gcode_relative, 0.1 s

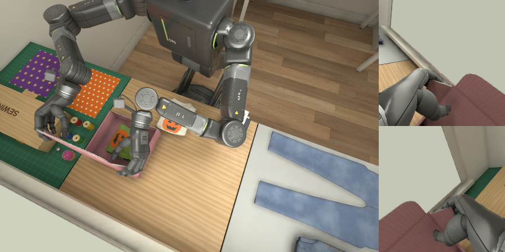R 659 -124 243, 64 61 -47, 69 -73 0, 39, tips 15 20 124, 21 74 125, 4 74 125, -12 82 122, -27 77 108. L 617 115 241, 81 -36 -47, -40 -92 0, 39, tips 15 -20 124, 21 -74 125, 4 -74 125, -12 -81 122, -28 -74 109. Base. Camera 565 353 779, -30 -21 -93, -54 84 -1

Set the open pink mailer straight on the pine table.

T1 G91 G1 X-0.6 Y-1.4 Z0.1 A0.1 B-0.4 C0.5 S45.7
T1 M100 (thumb) -0.1 -1.3 0.0
T1 M100 (index) 0.1 2.5 0.0
T1 M100 (middle) 0.0 1.5 0.5
T1 M100 (ring) 0.1 2.8 0.1
T2 G91 G1 X-0.4 Y0.5 Z0.9 A0.0 B-0.2 C-0.5 S46.4
T2 M100 (thumb) -0.1 2.6 0.0
T2 M100 (index) 0.0 -1.9 0.0
T2 M100 (middle) 0.1 -1.8 0.0
T2 M100 (ring) 0.1 -2.4 0.0
T2 M100 (little) -0.8 -5.1 -0.9
